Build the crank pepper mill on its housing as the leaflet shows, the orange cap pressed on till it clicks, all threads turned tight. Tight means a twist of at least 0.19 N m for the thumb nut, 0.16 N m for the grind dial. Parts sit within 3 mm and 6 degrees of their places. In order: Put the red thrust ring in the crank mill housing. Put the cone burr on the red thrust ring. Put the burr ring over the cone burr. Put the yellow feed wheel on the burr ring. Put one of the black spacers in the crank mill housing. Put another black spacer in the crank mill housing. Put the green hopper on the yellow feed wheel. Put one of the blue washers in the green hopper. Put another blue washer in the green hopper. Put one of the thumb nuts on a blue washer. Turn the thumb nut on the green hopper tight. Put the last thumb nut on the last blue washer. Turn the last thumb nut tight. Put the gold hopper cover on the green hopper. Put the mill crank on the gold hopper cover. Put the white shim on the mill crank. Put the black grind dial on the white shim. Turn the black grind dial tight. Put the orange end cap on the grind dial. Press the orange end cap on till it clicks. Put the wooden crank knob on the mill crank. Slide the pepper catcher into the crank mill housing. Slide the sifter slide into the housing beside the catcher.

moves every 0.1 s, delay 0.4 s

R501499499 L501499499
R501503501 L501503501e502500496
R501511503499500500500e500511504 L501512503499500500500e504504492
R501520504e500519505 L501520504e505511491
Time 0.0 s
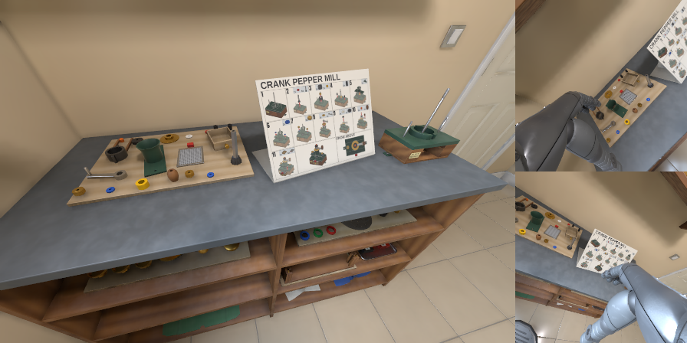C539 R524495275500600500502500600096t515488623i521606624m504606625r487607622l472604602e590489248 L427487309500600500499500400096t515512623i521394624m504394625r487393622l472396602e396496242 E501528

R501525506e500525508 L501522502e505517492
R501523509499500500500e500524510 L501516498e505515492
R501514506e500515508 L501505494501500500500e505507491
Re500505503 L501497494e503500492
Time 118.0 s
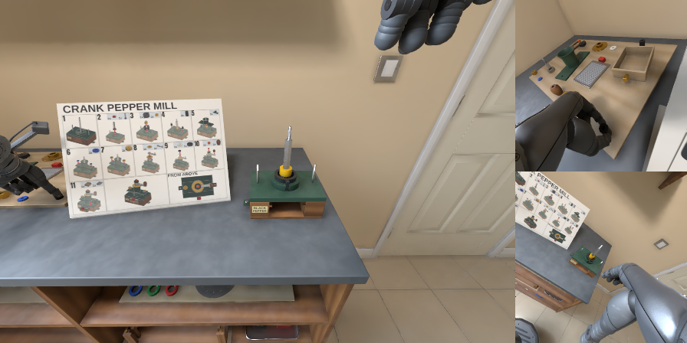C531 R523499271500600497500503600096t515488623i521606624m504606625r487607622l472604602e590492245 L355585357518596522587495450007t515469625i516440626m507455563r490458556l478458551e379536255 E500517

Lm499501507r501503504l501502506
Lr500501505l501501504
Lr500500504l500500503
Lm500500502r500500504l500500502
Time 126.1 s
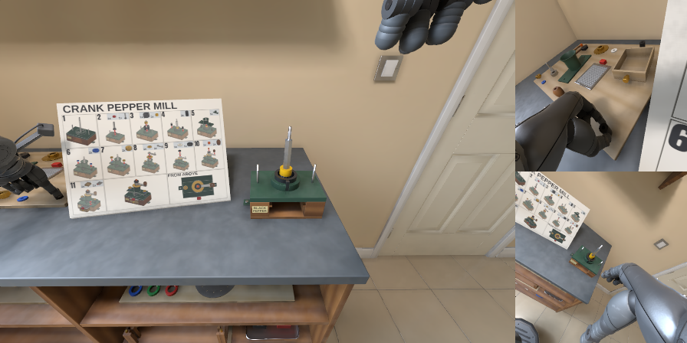C531 R523499271500600497500503600096t515488623i521606624m504606625r487607622l472604602e590492245 L355585357513597522587500450007t515470624i516440626m507455563r490458556l478458551e379535254 E500517

Lt500503500m500501508r500503504l501502506
Lm500500505r500501505
Lm500500504r500501505l500500503
Lm500500502l500500502
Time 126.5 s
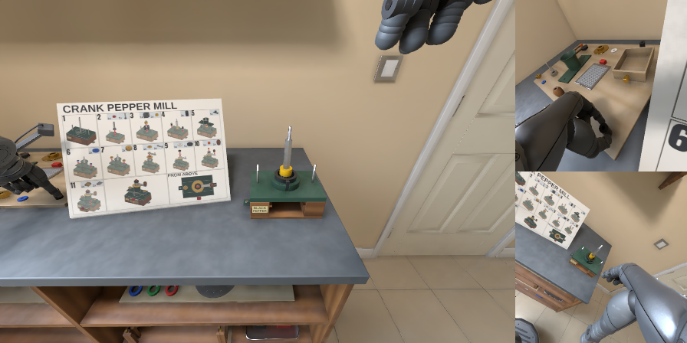C531 R523499271500600497500503600096t515488623i521606624m504606625r487607622l472604602e590492245 L355585357513597522587500450013t515473624i515435626m507456564r490458558l478459552e379535254 E500517

L500495497m500500502l500500502e498503500
L498489495m499500502r500500502
L495486490m499500502
L493485484m500500502
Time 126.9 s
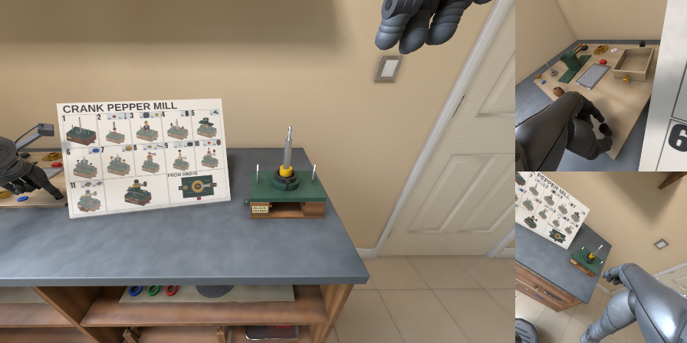C531 R523499271500600497500503600096t515488623i521606624m504606625r487607622l472604602e590492245 L355585357513597522587500450016t515475624i515432626m507456571r490460564l478460557e379535254 E500517

L493489484
L496494490m500500501
hold
hold
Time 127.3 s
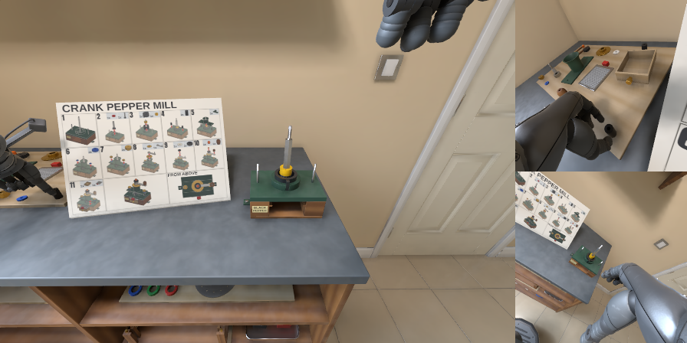C532 R523498270500600497500503600096t515488623i521606624m504606625r487607622l472604602e590492244 L354582354513597522587500450016t515475624i515432626m506456573r490460566l478460559e378535252 E500517

hold
L509492505
L516487511
L520490514
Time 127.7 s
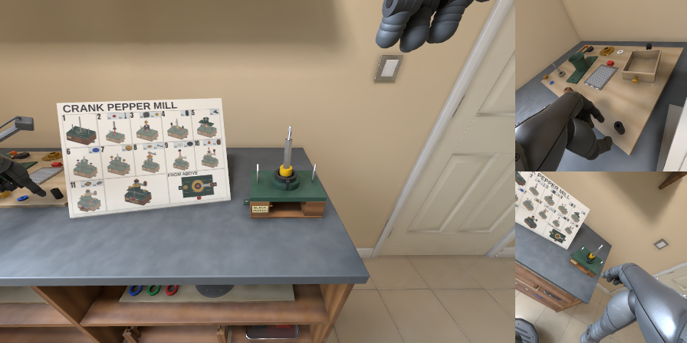C532 R523498270500600497500503600096t515488623i521606624m504606625r487607622l472604602e590492245 L352580351513597522587500450016t515475624i515432626m506457574r490460566l478460559e376535249 E500517

L516498510
L509501505
hold
hold
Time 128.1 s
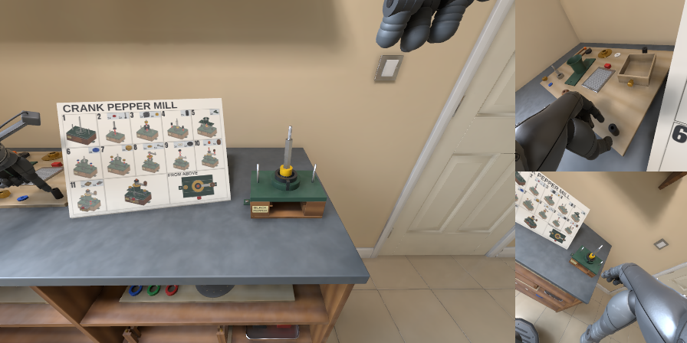C531 R523498270500600497500503600096t515488623i521606624m504606625r487607622l472604602e590492245 L356577354513597522587500450016t515475624i515432626m506457574r490460566l478460559e378533251 E500517

hold
hold
L495506499
L489514499500499500500
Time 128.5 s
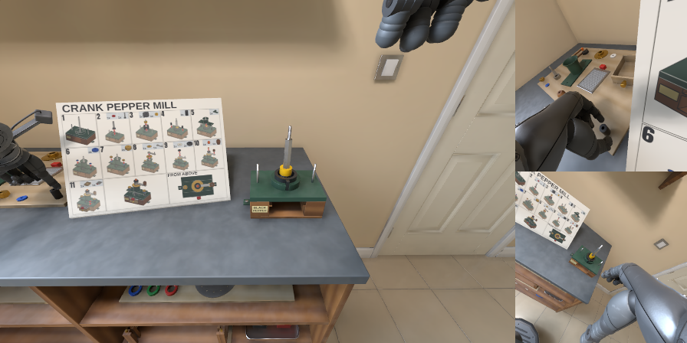C532 R523498270500600497500503600096t515488623i521606624m504606625r487607622l472604602e590492244 L359578356513597522587500450016t515475624i515432626m506457574r490460566l478460559e380532253 E500517

L489518499
L496514499
L500507499
hold
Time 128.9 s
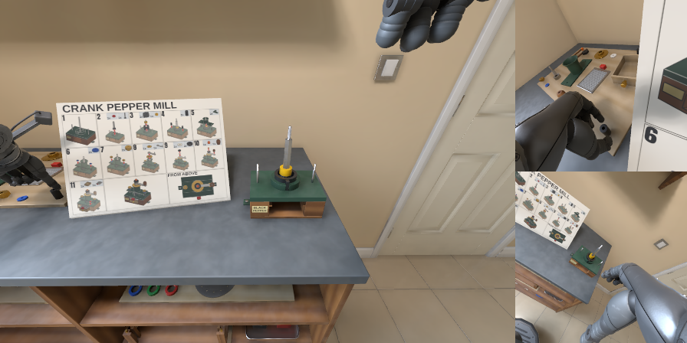C532 R523498270500600497500503600096t515488623i521606624m504606625r487607622l472604602e590492245 L356581356513597522587500451016t515475624i515432626m506457574r490460566l478460559e379533254 E500517

hold
hold
hold
Lt500495500i500507499
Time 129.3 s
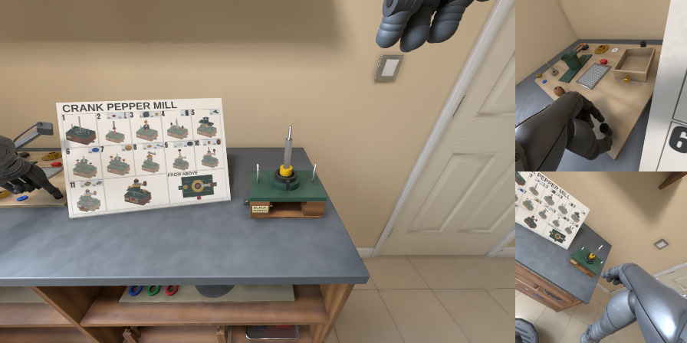C532 R523498270500600497500503600096t515488623i521606624m504606625r487607622l472604602e590492244 L355585356513597522587500451016t515475624i515432626m506457574r490460566l478460559e379535254 E500517

hold
Li500507500
Lt500496500i500505500
Li500505500
Lt500496500i501506500
Lt501498499i501504499
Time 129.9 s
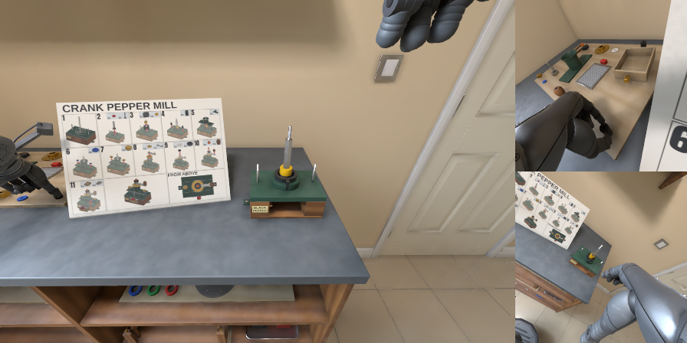C532 R523498270500600497500503600096t515488623i521606624m504606625r487607622l472604602e590492244 L355585356513597522587500451010t515471624i515436625m506457574r490460566l478460559e379535254 E500517

Lt501493498i501507497m500500498r500500498l501500499
Lt501489496i502511495m500500497r500500497l501500497
hold
L501496499t501488497m500500497r500500497
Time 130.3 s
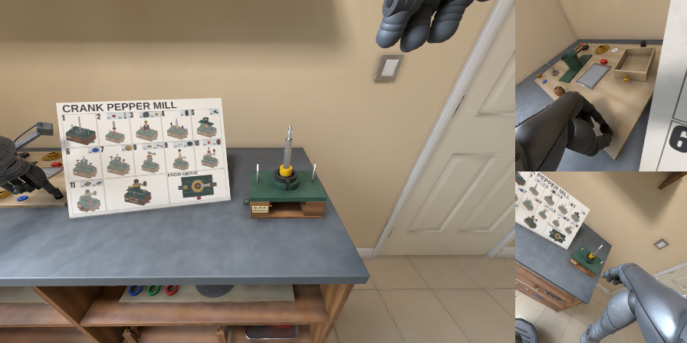C532 R523498270500600497500503600096t515488623i521606624m504606625r487607622l472604602e590492244 L355585356513597522587500451006t515469625i516441626m506456574r490460566l478460559e379535254 E500517

L501492499m500500497r500500497l500500498
L501485499i501510497m500500497l500500498
L501477499m500500497r500500497l500499498
L501479499
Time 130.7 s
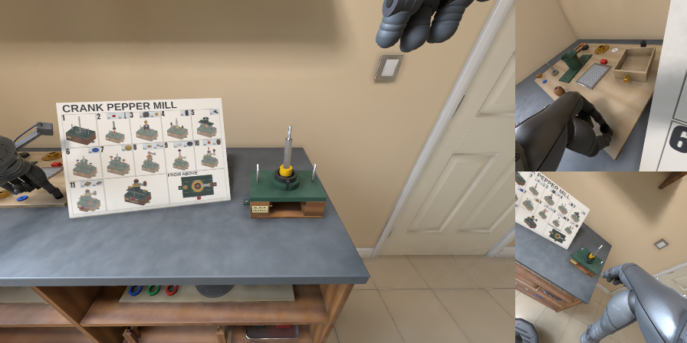C532 R523498270500600497500503600096t515488623i521606624m504606625r487607622l472604602e590492244 L355585356513597522587500451005t515469624i516442625m506456571r490460563l479460557e379535254 E500517

L501490499i502511496m500500497r500499497l500499498
L501500500
Lm500500497r500499498l500499498
hold
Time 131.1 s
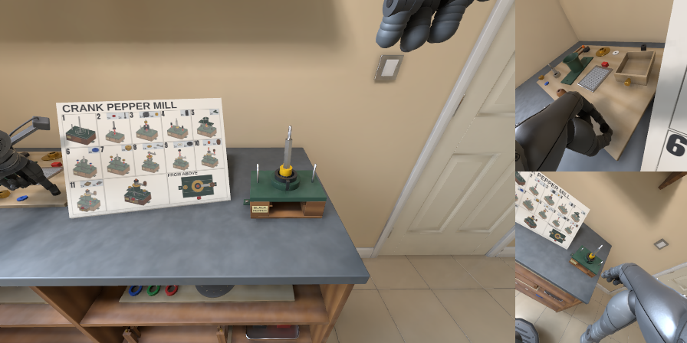C532 R523498270500600497500503600096t515488623i521606624m504606625r487607622l472604602e590492244 L355580356513597522587500451004t515468624i516441625m506456568r490460561l479460555e379533254 E500517

hold
L501498498m500499498r499499499l500500499
L501500498
L500506498499500497500
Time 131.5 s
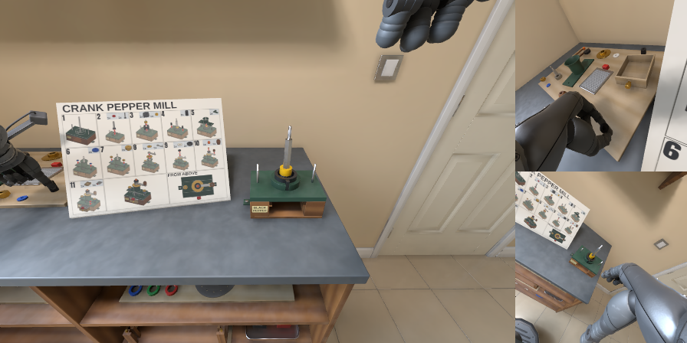C532 R523498270500600497500503600096t515488623i521606624m504606625r487607622l472604602e590492244 L355579357513597522587500451005t515468624i516442625m506456565r490459558l478459552e380533254 E500517

L499513499498500494500r500498499
L499515499498500495500
L500512499499500497500
L501505498
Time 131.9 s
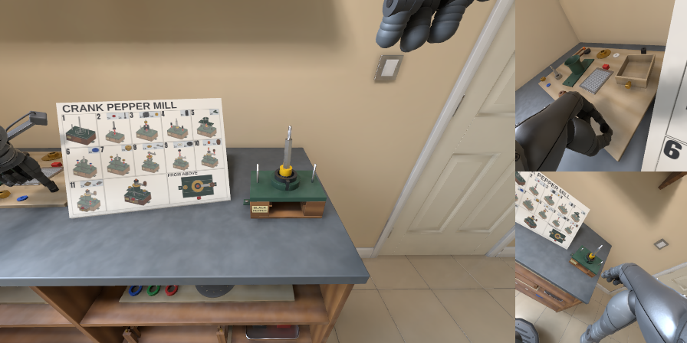C532 R523498270500600497500503600096t515488623i521606624m504606625r487607622l472604602e590492245 L355579356513597522587500451005t515468624i516442625m506455563r490458557l478458551e380533254 E500517

L501501498
hold
hold
hold
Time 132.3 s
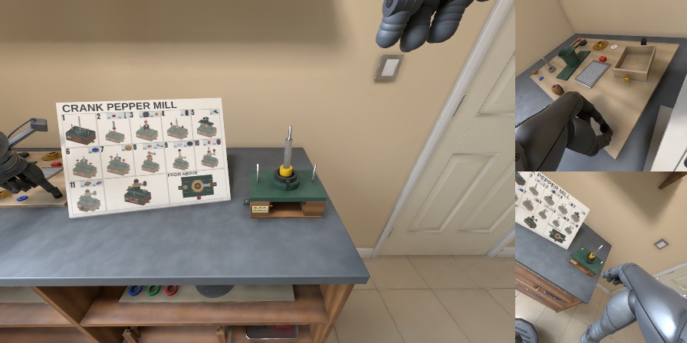C532 R523498270500600497500503600096t515488623i521606624m504606625r487607622l472604602e590492244 L355585356519596520587493451005t515468624i516442625m506455563r490457556l478458551e380535255 E500517

Lt501494499i501505499
Lt500499500i500500501
Lt500501500i500499500
Lt500502500i500499500
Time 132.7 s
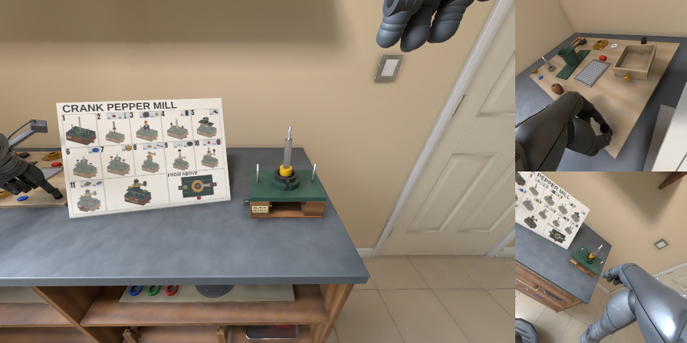C532 R523498270500600497500503600096t515488623i521606624m504606625r487607622l472604602e590492244 L355585356519596520587493451005t515468624i516442625m506455563r490457556l478458551e379536255 E500517

Lt500502500i500498499
Lt500502500i499497500
Lt500505500i499493500m500501504r500502504l500501503
Lt500504500r500501503
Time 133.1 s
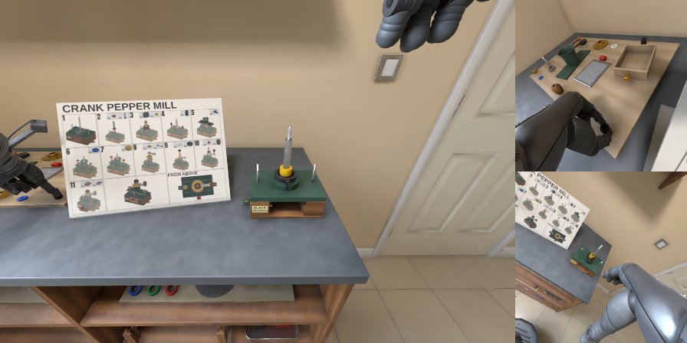C532 R523498270500600497500503600096t515488623i521606624m504606625r487607622l472604602e590492245 L355585356519596520587493451007t515470625i516440626m506455563r490457556l478458551e379536255 E500517

Li500495500m500501508r500502507l501502506
Lm500500505r500500504
Li500499500m500500504r500500504l500500503
Lm500500502r500500502l500500502
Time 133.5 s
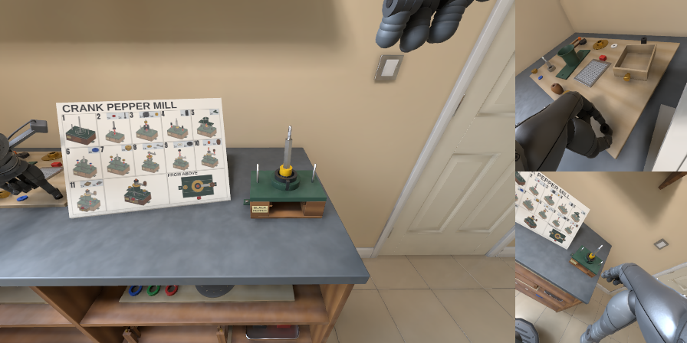C532 R523498270500600497500503600096t515488623i521606624m504606625r487607622l472604602e590492244 L355585356519596520587493451013t515473625i515435626m506456564r490458558l478459552e379536255 E500517

L500495498m500500502r500500502
L498489495m500500502
L496485489m500500502r500501501l501500501
L493485483m500500502r500501501
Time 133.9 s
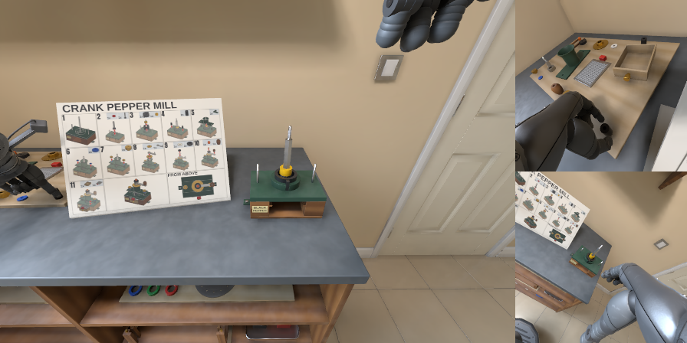C532 R523498270500600497500503600096t515488623i521606624m504606625r487607622l472604602e590492244 L355585356519596520587493451016t515475625i515432626m506456571r490459563l478460557e379536255 E500517

L493489484
L496494490r500500501
Lr500500501
hold
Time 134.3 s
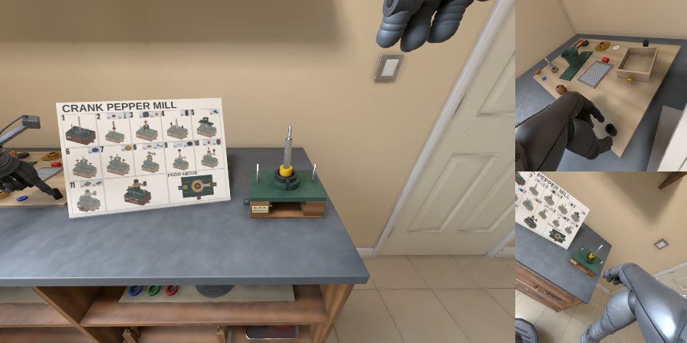C532 R523498270500600497500503600096t515488623i521606624m504606625r487607622l472604602e590492244 L353581354519596520587493451016t515475625i515432626m507457573r490459565l479461559e379535253 E500517

hold
L510492506501500503500
L519487512502501505500
L522490514502501505500
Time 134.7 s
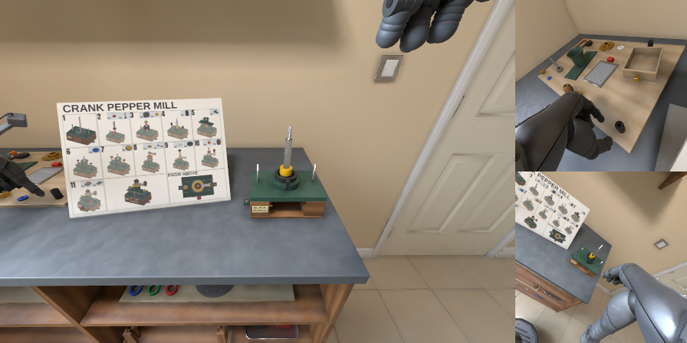C532 R523498270500600497500503600096t515488623i521606624m504606625r487607622l472604602e590492245 L352580351519596520587493451016t515475625i515432626m507457574r490460566l479461559e377535250 E500517

L517499511501500504500
L509503505501500502500
hold
hold
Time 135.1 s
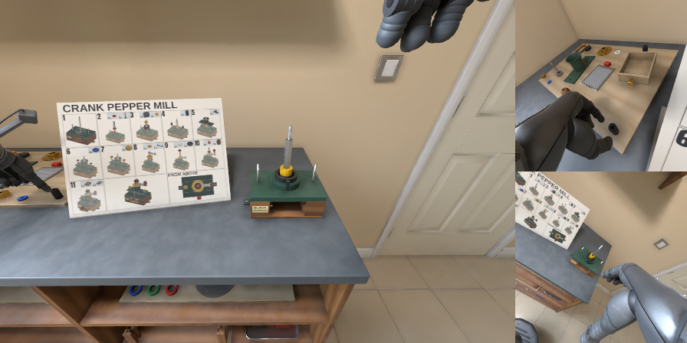C532 R523498270500600497500503600096t515488623i521606624m504606625r487607622l472604602e590492245 L357577355515596522587498450016t515475625i515432626m507456574r490460566l479461559e379532252 E500517

hold
hold
L495505500
L489513500
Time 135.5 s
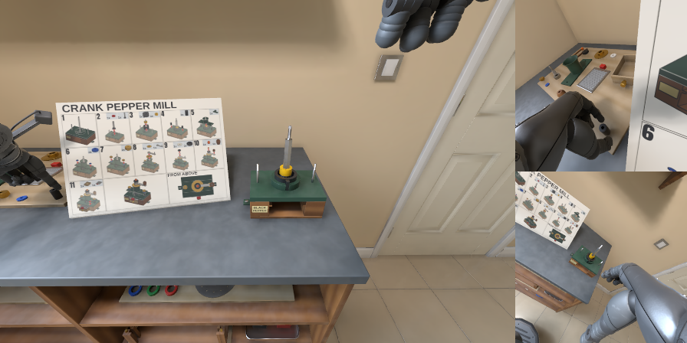C532 R523498270500600497500503600096t515488623i521606624m504606625r487607622l472604602e590492244 L359578356513597523587500450016t515475625i515432626m507456574r490460566l479461559e379532253 E500517

L489517499
L495514498
L500507499
hold
